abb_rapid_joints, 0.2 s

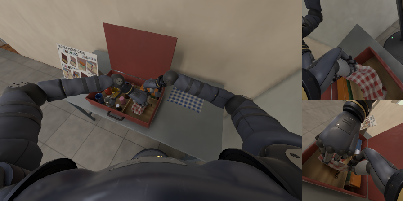R joints 52 31 -69 101 57 -53 2, 512 -7 184, 4 6 -100, 50 87 7, 0, tips 15 41 125, 25 50 126, 6 49 126, -10 43 56, -22 42 51. L joints 73 37 -99 98 111 -47 -74, 434 34 167, 10 -13 -99, 45 89 -7, 0, tips 14 -36 125, 25 -48 125, 6 -49 125, -10 -43 56, -22 -42 51. Torso joints 831. Base. Head -3 58. Camera 119 -4 728, 53 -3 -85, -5 -100 0
T_ROB_R: MoveAbsJ [51.7,31.5,-68.8,100.6,56.8,-53.3,1.8], vmax, fine, tool0;
T_ROB_R: g_MoveTo 0.0;
T_ROB_R: Set_thumb [15.5,40.6,124.8];
T_ROB_R: Set_index [24.6,50.1,125.7];
T_ROB_R: Set_middle [6.3,48.7,126.3];
T_ROB_R: Set_ring [-10.0,43.1,55.8];
T_ROB_R: Set_little [-21.7,41.9,51.1];
T_ROB_L: MoveAbsJ [72.8,36.6,-98.7,98.2,110.9,-46.6,-74.5], vmax, fine, tool0;
T_ROB_L: g_MoveTo 0.0;
T_ROB_L: Set_thumb [14.4,-36.1,125.0];
T_ROB_L: Set_index [24.8,-48.3,125.1];
T_ROB_L: Set_middle [6.0,-49.2,125.2];
T_ROB_L: Set_ring [-10.0,-43.4,55.8];
T_ROB_L: Set_little [-21.8,-41.7,50.9];
Set_torso [831.3];
Set_base [0.0,0.0,0.0];
Set_head [-3.0,58.1];

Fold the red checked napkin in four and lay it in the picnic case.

T_ROB_R: MoveAbsJ [50.2,33.1,-69.1,101.0,56.4,-52.0,0.9], vmax, fine, tool0;
T_ROB_R: Set_thumb [19.4,76.7,105.9];
T_ROB_R: Set_index [17.9,31.7,117.2];
T_ROB_R: Set_middle [3.8,30.0,114.6];
T_ROB_R: Set_ring [-10.2,43.4,55.6];
T_ROB_R: Set_little [-21.2,41.6,51.4];
T_ROB_L: MoveAbsJ [72.0,34.7,-99.9,98.0,108.3,-44.7,-72.0], vmax, fine, tool0;
T_ROB_L: Set_thumb [20.1,-74.2,106.2];
T_ROB_L: Set_index [18.3,-32.6,117.5];
T_ROB_L: Set_middle [4.6,-33.4,115.2];
T_ROB_L: Set_ring [-10.0,-43.0,55.8];
T_ROB_L: Set_little [-21.4,-41.7,50.9];
Set_head [-3.0,57.9];
